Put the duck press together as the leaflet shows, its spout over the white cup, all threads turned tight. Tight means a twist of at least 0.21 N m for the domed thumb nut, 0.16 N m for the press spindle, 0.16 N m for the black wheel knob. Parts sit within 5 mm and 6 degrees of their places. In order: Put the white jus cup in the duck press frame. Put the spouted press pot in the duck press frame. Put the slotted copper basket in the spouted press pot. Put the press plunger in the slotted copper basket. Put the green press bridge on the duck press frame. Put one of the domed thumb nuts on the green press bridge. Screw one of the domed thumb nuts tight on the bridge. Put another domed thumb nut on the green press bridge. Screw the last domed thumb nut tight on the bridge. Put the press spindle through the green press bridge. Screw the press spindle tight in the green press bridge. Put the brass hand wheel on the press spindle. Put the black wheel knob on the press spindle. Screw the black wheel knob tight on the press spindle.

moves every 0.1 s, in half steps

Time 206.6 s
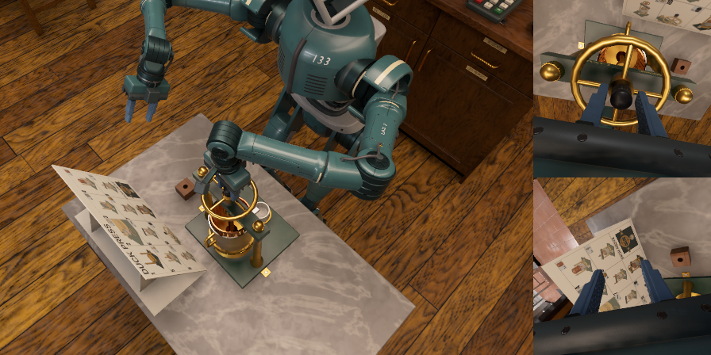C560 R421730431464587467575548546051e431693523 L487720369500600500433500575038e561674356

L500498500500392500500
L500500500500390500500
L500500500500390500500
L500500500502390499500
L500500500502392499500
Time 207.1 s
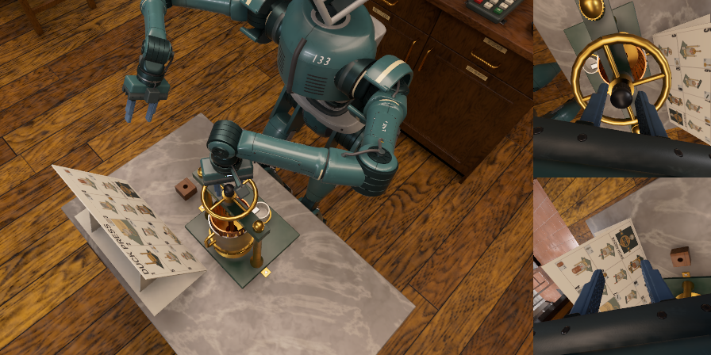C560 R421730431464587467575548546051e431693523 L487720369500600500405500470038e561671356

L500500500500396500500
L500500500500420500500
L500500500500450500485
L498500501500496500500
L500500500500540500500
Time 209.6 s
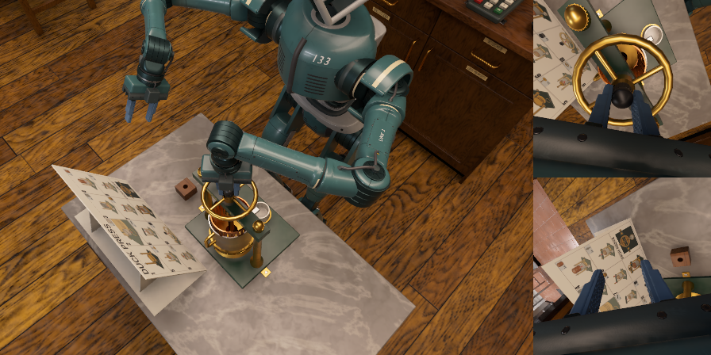C560 R421730431464587467575548546051e431693523 L488720369500600500599500486026e560681355

L499500502500608500500
L499502502500606500500
L499502502501608502500
L498502501500604500500
L498500501500590500500
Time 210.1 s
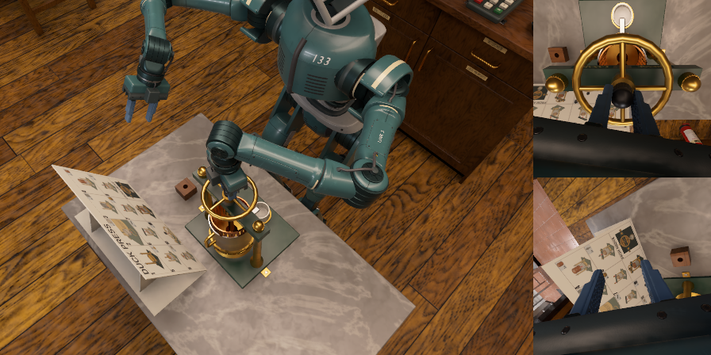C560 R421730431464587467575548546051e431693523 L487720369501600500542500409026e559682355

L500500500500568500500
L500500500500538500500
hold
hold
L500500500500478500512
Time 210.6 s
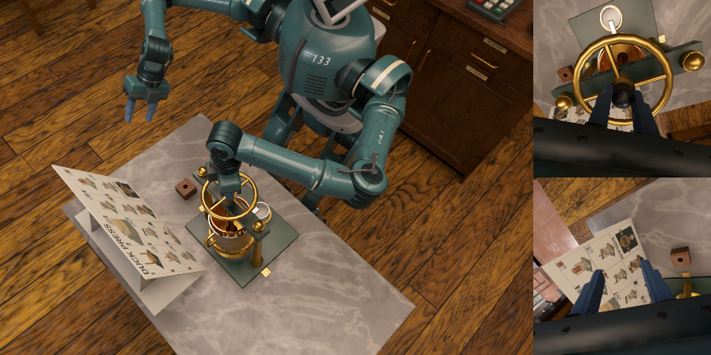C560 R421730431464587467575548546051e431693523 L487720369501600500522500402026e559683355

L500500500500450500500
L500500500500422500500e506488500
L500500500500402500500
L500500500500394500500
L500500500500390500500
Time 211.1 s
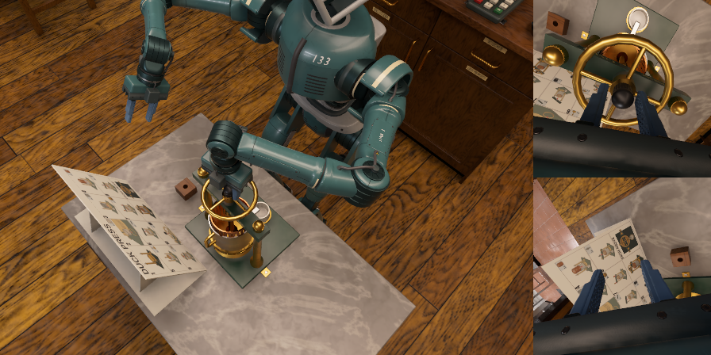C560 R421730431464587467575548546051e431693523 L487720369500600500587499451038e559681355

L500500500501390502500
L500500500502390501500
L500500500502390499500
L500500500502390499500
L500500500500390500500
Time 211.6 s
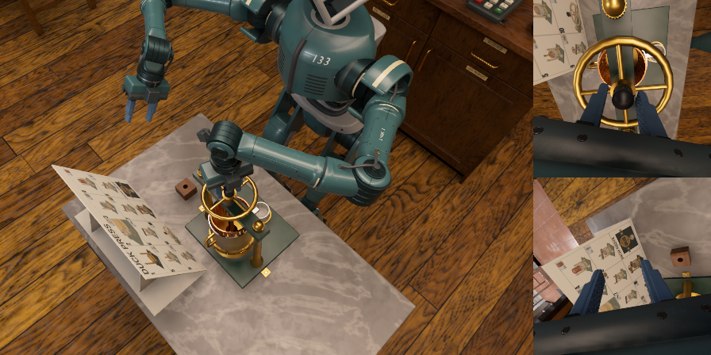C560 R421730431464587467575548546051e431693523 L487720369500600500586500552038e560680355

L500500500500390500500e502486501
L501500502500392500500
L500500500502392499500
L500500500502392499500
L500500500500390500500
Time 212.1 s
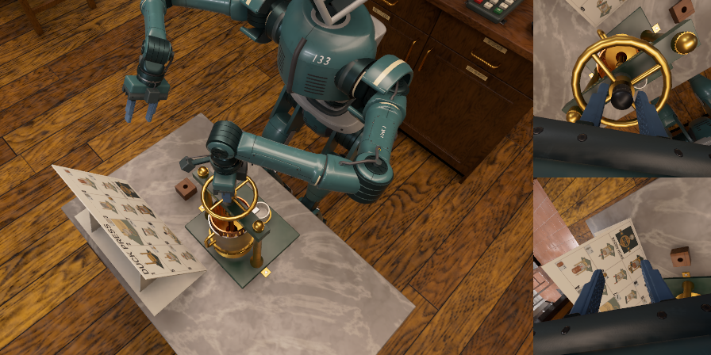C560 R421730431464587467575548546051e431692523 L487720369500600500499500600038e560677355

L500500500500392500500
L500500500500392500500e503486503
L500500500500390500500
L500500500502396499500
L500500500500420500500
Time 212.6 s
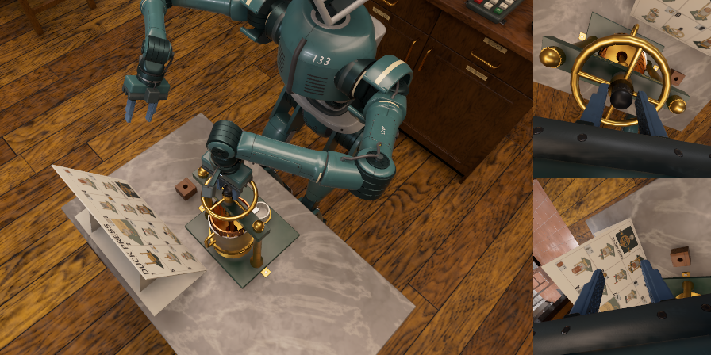C560 R421730431464587467575548546051e431693523 L487720369500600500415500553038e561674356

L500500500500450500485
L500500500500494500500
L500500500500536500500
L498500501500572500500
L498500501500594500500
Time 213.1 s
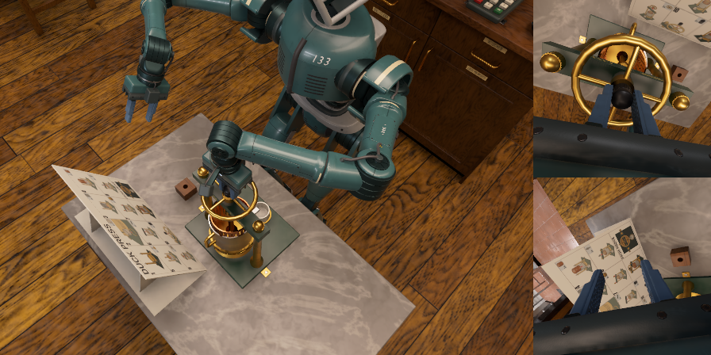C560 R421730431464587467575548546051e431693523 L488720369501600500431500572026e561675356

L498500501501602502496
L498500501501604502500
L498500501498604501500e500500500
L498500501498602501500
L498500501500602500500
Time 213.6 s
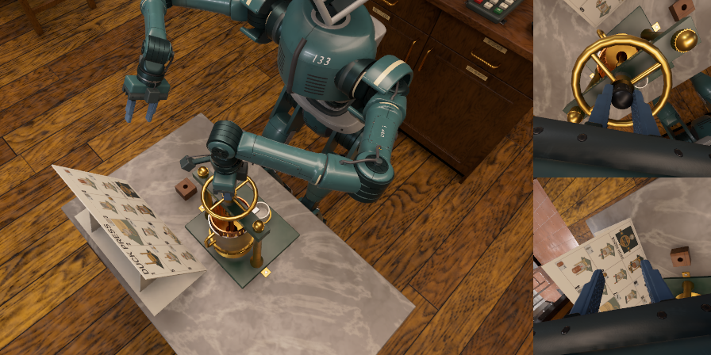C560 R421730431464587467575548546051e431693523 L488720369500600500511500599026e560677355

L498500501500604500500
L498500501499604502500
L498500501499602502500
L498500501500594500500
L498500501500584500500
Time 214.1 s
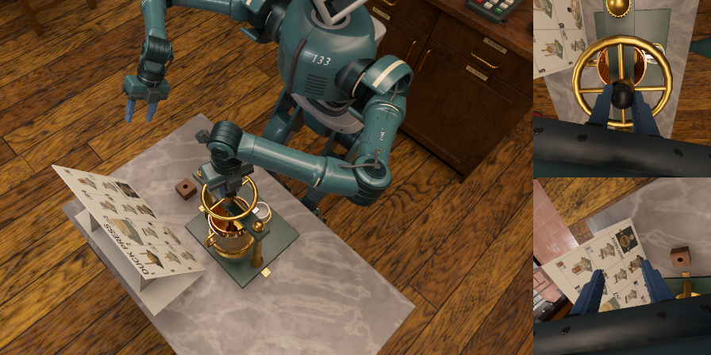C560 R421730431464587467575548546051e431693523 L488720369501600500591499541026e560679355

L498500501498570501500
L498500501498560501500
L498500501500556500500
L498500501501554502500
L498500501501554502500
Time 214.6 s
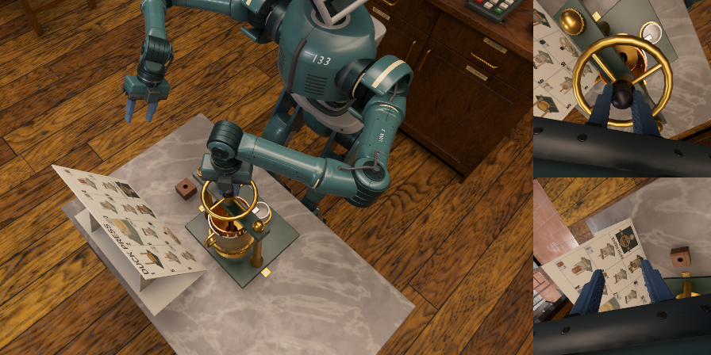C560 R421730431464587467575548546051e431693523 L488720369500600500599500485026e560681355

L498500501500556500500
L498500501500556500500
L500500500500482500500
hold
hold
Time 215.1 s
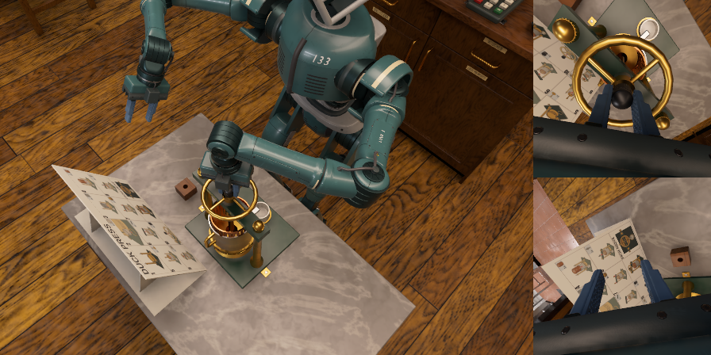C560 R421730431464587467575548546051e431693523 L488720369500600500597500477026e560681355

hold
hold
L500500500500500500490
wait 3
L500500500500502500500
L500500500500510500500
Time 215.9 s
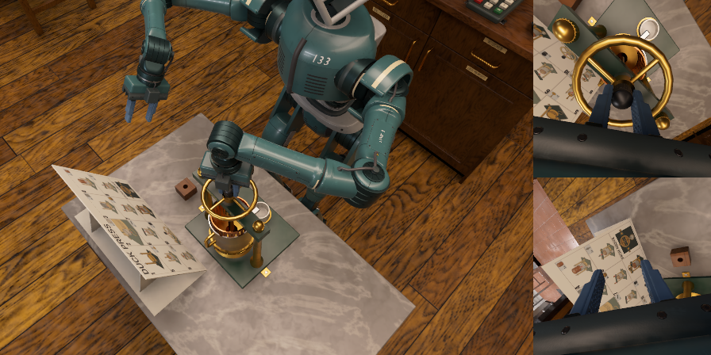C560 R421730431464587467575548546051e431693523 L488720369500600500597500476026e560681355

L500500500500520500500
L500500500500528500500
L500500500500530500500
L500500500500530500500
L500500500500530500500
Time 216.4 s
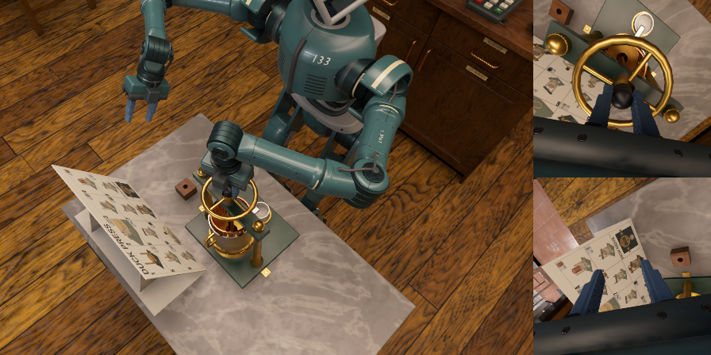C560 R421730431464587467575548546051e431693523 L488720369500600500589500455026e559682355

L500500500500526500500
L500500500500520500500
hold
hold
L500500500500502500516
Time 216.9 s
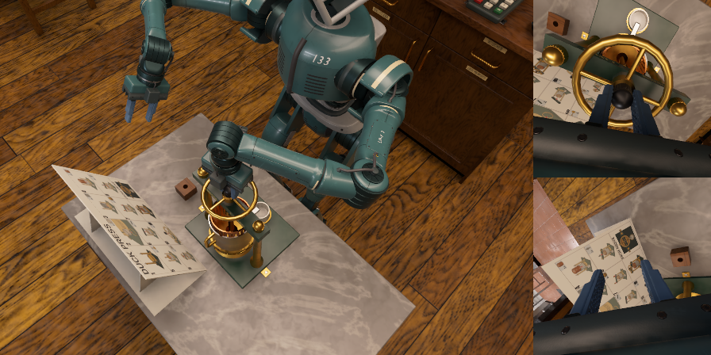C560 R421730431464587467575548546051e431693523 L488720369501600501582500443026e559682355

hold
hold
hold
L500498500
L500484500
